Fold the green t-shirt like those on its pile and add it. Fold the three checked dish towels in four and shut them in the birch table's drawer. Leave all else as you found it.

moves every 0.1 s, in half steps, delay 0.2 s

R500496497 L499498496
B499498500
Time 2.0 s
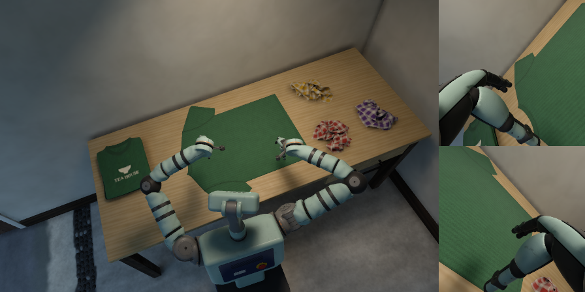C559 R552853443500600500471500596081t513490603i518589604m503590605e615802373 L460824433500600500529500404081t513510603i518411604m503410605e404804379

B495491501
B489483503
B484474504
L511492494 B480466504
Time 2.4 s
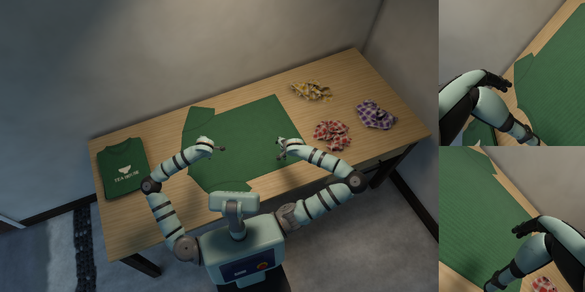C559 R554853443501600500471500596081t513490603i518589604m503590605e619802372 L462824432501600500529499404081t513510603i518411604m503410605e407804377

B476459505
B472454507
B470449508
B468446508
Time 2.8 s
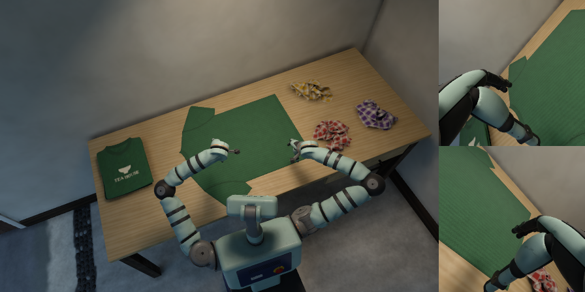C559 R573853438500600500469500595081t513490603i518589604m503590605e638802369 L481824427500600500531500405081t513510603i518411604m503410605e426804371

B466444507
B466442508
B466443508
B467445508
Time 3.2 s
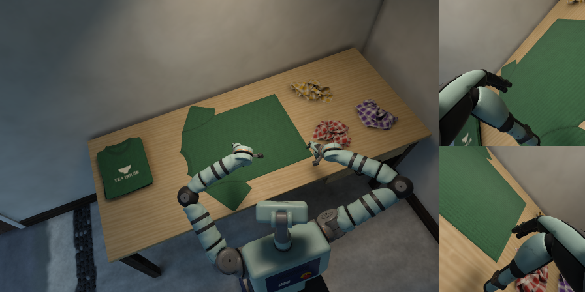C559 R597853433500600500467500594081t513490603i518589604m503590605e664802365 L506823419500600500533500406081t513510603i518411604m503410605e452804362

B469448507
B472452506
B475458506
B479465505
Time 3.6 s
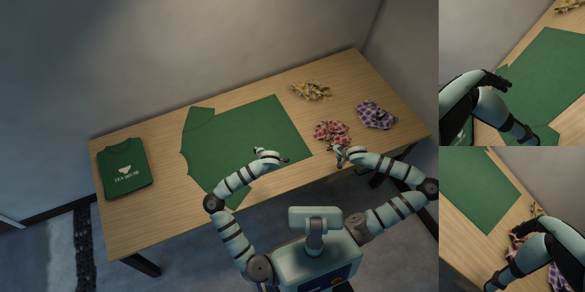C559 R621853429500600500465500594081t513490603i518589604m503590605e689803363 L530823413500600500535500406081t513510603i518411604m503410605e477805355

B483472504
B488480503
B493489502
hold
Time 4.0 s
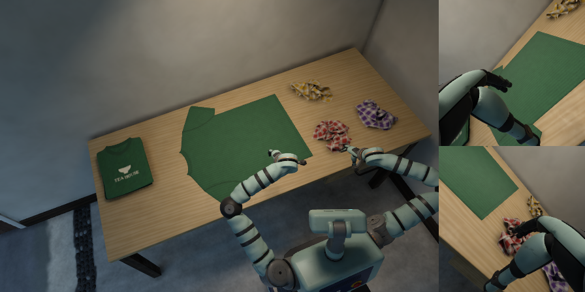C559 R634853427500600500464500593081t513490603i518589604m503590605e703803362 L544823410500600500536500407081t513510603i518411604m503410605e491805350

hold
hold
hold
hold
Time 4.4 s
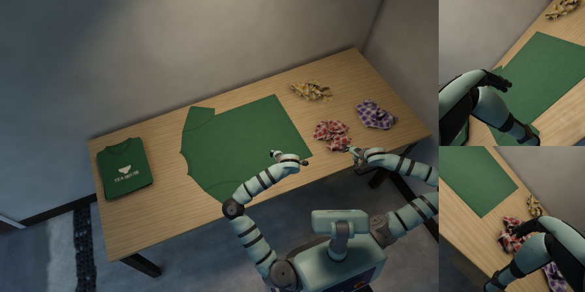C559 R634853427500600500463500593081t513490603i518589604m503590605e704803362 L543824410500600500536500407081t513510603i518411604m503410605e492805350

hold
hold
hold
R485498510500488500500t500501501i500499501m500498500 L470508490500514500500t500499500i500501500m500502500
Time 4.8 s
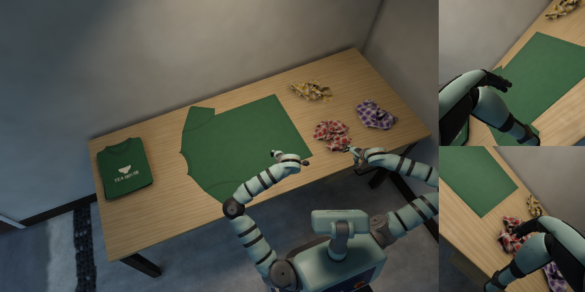C559 R635853427500600500463500593081t513490603i518589604m503590605e704802361 L544823409500600500536500407081t513510603i518411604m503410605e492804350

R475500523500474500500t500507501i500493501m500493500 L446520483500528500500t500493501i500507501m500507500
R468504527500470500500t500511501i500488501m500488500 L438526483500532500500t500489501i500512501m500512500
R468506527500470500500t500514501i500490500m500488500 L440526483500532500500t500485501i500514501m500512500
R470508527500472500500t500512500i500494499m500488500 L443528481500532500500t500488500i500512500m500512500e453576473
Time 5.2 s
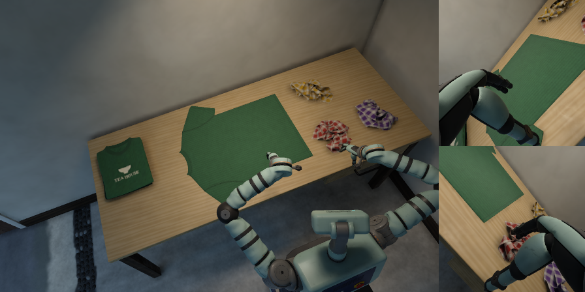C559 R630854431500600499450500586073t513496604i518581607m503583605e704811369 L535828407500600500520500402073t513504604i518418605m503417605e483814346

R472510526503472500500t500512500i500493499m500488500 L448530479500532500500t500489500i500510500m500512500e459574471
R470512524503470500500t500505500i500491500m500495500 L449532481500532500500t500493500i500504500m500504500e464568468
R469512523500470500500t500504500i500496500m500495500 L449532481500532500500t500498500m500501500e470564468
R468514521500472500500t500499500m500499500 L450536482500532500500t500499500i500501500m500501500
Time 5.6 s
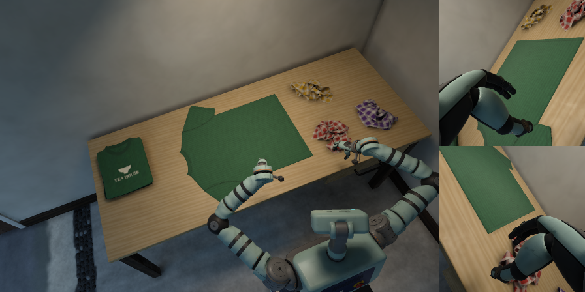C559 R624857438500600500432500573047t513510605i518570606m503569605e700824380 L523835404500600500496500400046t513490605i518431606m504431605e473829339

R470516521503472500500t500507499i500497499m500497499 L452536483499532499500t500488498i500509499m500506499
R472516520501470501500t500501500i500498500m500499500 L455536483499532501500t500499500i500502500m500502500
R472518520500470500500t500507500i500496500m500497500 L459538482499532501500t500494500i500504500m500503500
R472518520501472499500t500499500i500499500m500500501 L462540485500532500500t500504500i500497500m500500501
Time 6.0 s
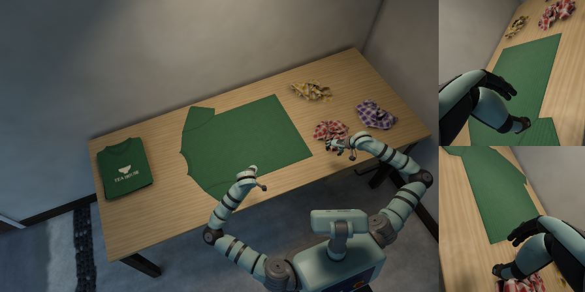C559 R616861443500600499415500553041t513513604i518567605m504567605e694834388 L512844400500600500468500405037t513485604i518436605m504433605e467841331

R470520519500472500500 L462542485500532500500t500503500e500554477
R470520519500472500500i500501500m500501500 L465542485500532500500m500499500e504550482
R472522517501470501500 L466542486499532501500e503544483
R473522516501470501500 L469544486499532501500e504540487
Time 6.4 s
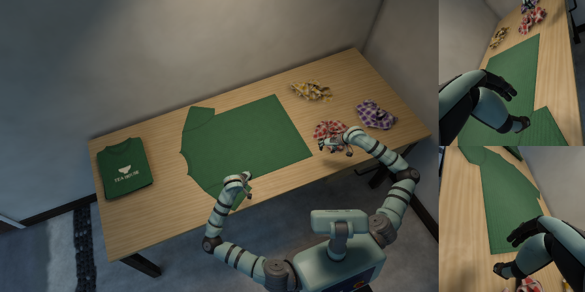C559 R610866448500600499407501536041t513513604i518566605m504566606e686841395 L504853397501600500449501414041t513487604i518434605m504434606e466853325

R473522516501472499500 L470544485500532500500
R472524517501472499500 L473546485500530500500
R470526516501470501500 L473550485500528500500
R468532516501468501500 L473556482499528501500
